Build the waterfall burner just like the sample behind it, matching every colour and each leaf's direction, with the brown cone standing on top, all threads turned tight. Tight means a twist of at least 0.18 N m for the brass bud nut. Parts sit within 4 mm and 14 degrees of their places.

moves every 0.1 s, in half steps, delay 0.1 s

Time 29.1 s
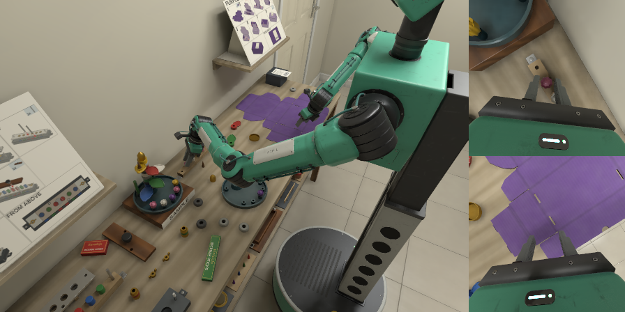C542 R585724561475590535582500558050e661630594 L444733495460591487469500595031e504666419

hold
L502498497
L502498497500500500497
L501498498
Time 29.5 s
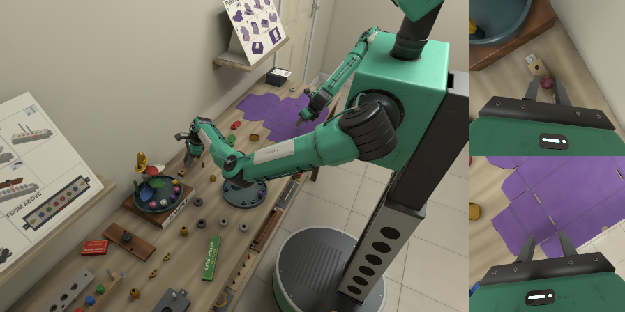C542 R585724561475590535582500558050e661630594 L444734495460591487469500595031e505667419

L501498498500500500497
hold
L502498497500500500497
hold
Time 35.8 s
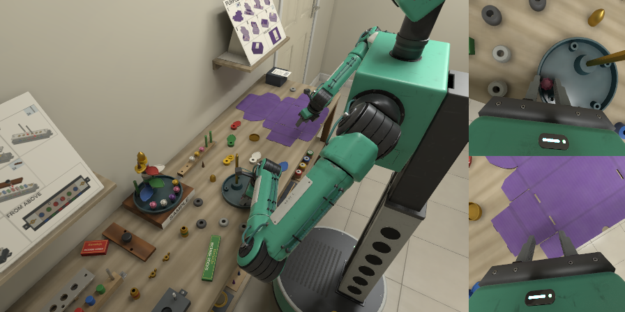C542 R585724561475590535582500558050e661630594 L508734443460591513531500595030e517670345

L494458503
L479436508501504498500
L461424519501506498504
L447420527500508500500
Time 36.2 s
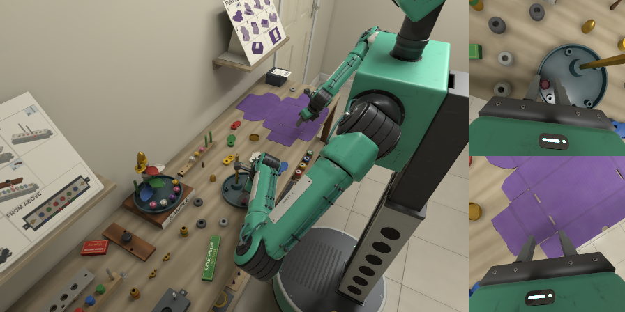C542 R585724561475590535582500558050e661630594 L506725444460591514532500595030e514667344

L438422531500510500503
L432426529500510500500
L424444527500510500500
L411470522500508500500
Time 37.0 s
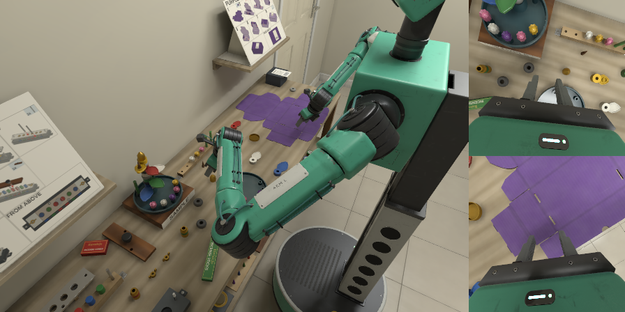C542 R585724561475590535582500558050e661630594 L473707457463591519544500590036e500656354

L463534590501504503500
L469534593501504503500
L470536591
L467536592500504500500
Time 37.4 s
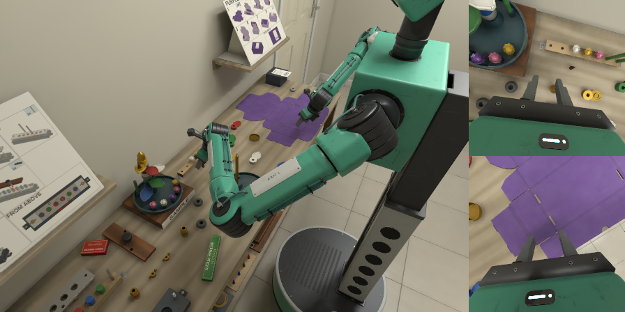C542 R585724561475590535582500558050e661630594 L463714476463591520547500588036e498662373

L471534585
L476528572502502501500
L482522554
L487514539501502503500
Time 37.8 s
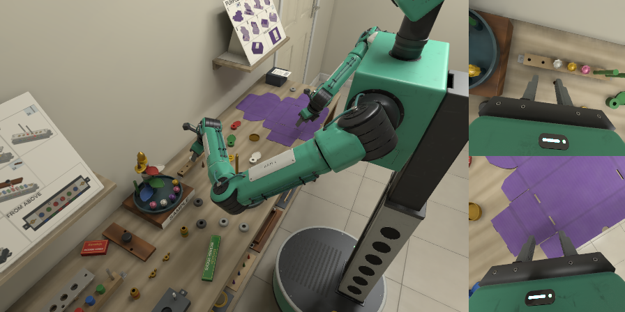C542 R585724561475590535582500558050e661630594 L456722495464591520549500587036e498664393

L492510525
L494508518
L497504512
L500500504
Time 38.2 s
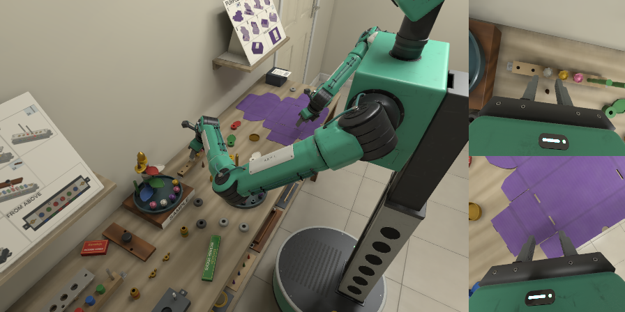C542 R585724561475590535582500558050e661630594 L454725502463591521550500587036e498664401

L500498500
hold
L501498498
hold
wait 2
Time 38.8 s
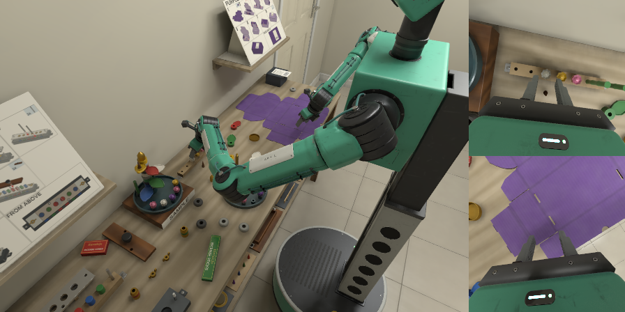C542 R585724561475590535582500558050e661630594 L453725503463591521550500587036e499664402

L493506500500500500497
L486516504
L483526506
L483530506
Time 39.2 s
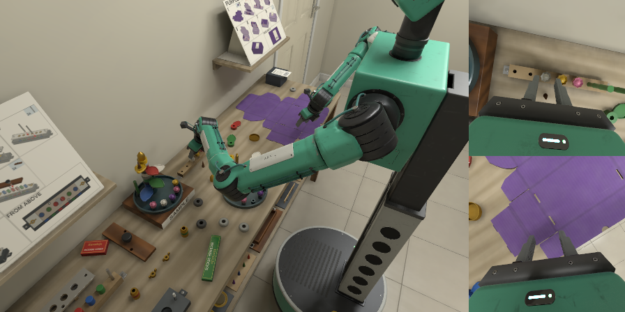C542 R585724561475590535582500558050e661630594 L451728504463591521550500587033e499664404

L489530503
L498524499
L500512496500500500497
hold
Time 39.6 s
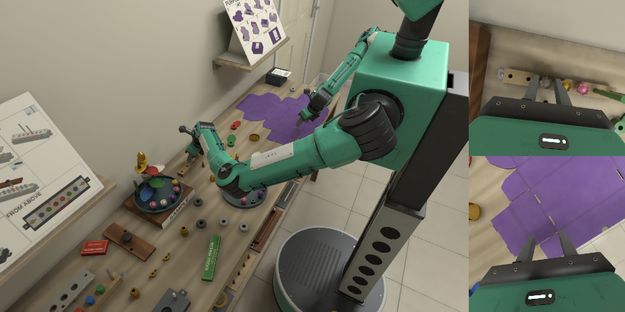C542 R585724561475590535582500558050e661630594 L449734505463591521550500587033e500666407

L501498498
L501498498502500501497
hold
L502498497500500500497
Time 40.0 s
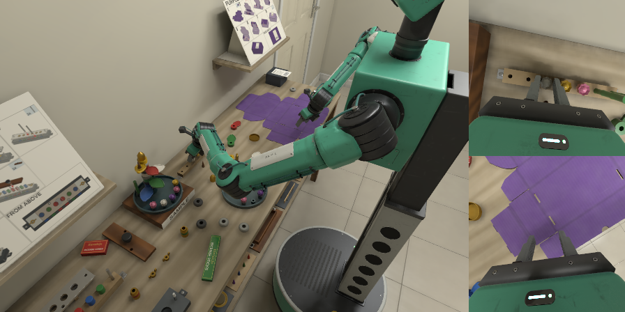C542 R585724561475590535582500558050e661630594 L449734505463591521550500587027e501666407

hold
L501498498500500500497
hold
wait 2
L501484498
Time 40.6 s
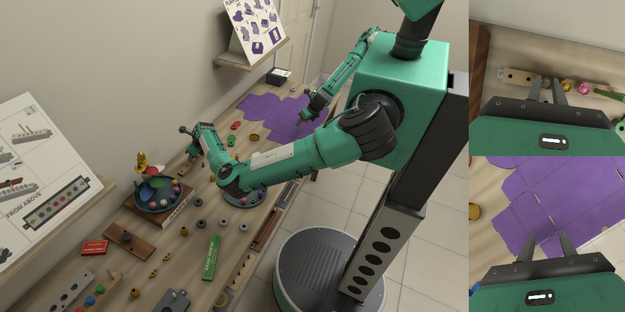C542 R585724561475590535582500558050e661630594 L449734505463591521550500587023e501666407

L501470498
L502452497
L508438498
L536434498500492500500
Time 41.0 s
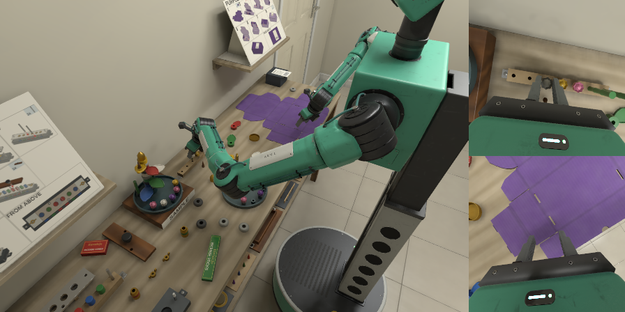C542 R585724561475590535582500558050e661630594 L449727505463591521550500587023e499664406

L569438497501484498500
L589444494500482500500
L594448490500482500500
L598454483500482500500
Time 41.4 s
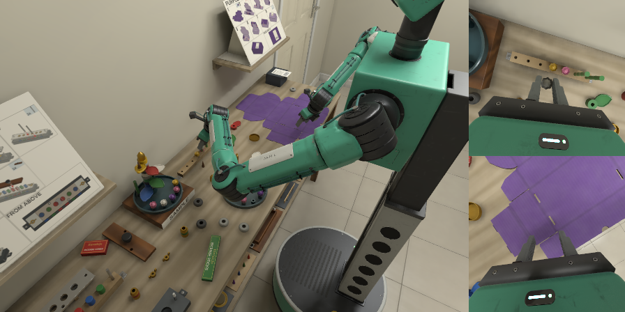C542 R585724561475590535582500558050e661630594 L465713504461591517540500592023e498663402

L597458473500484500500
L595468461500486500500
L593478448498488499500
L591486440498488499500
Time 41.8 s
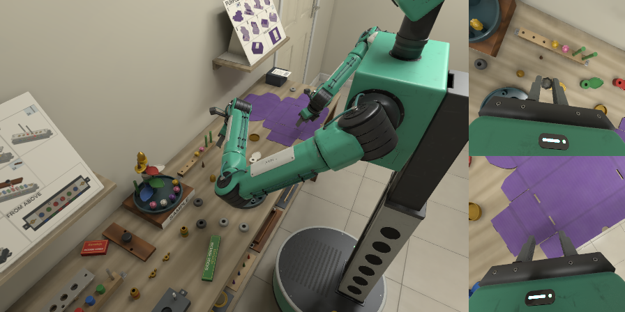C542 R585724561475590535582500558050e661630594 L485705498459590513529500596023e500667399

L590492437499488497500e523530469
L590492437500488500500e526532471
L591494435500490500500
L586500432498490499500
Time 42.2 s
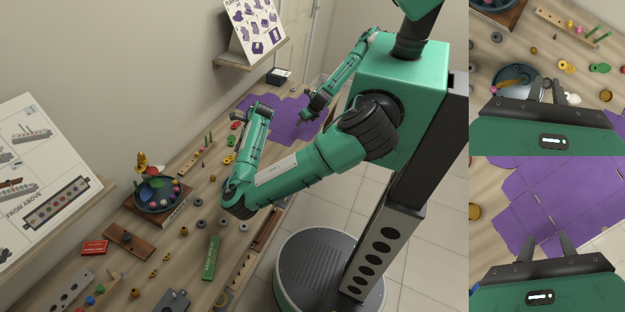C542 R585724561475590535582500558050e661630594 L505703485458590510521499598023e504672392

L580508427498490499500
L566524418500490500500
L553540413500492500500
L534554411498494499500
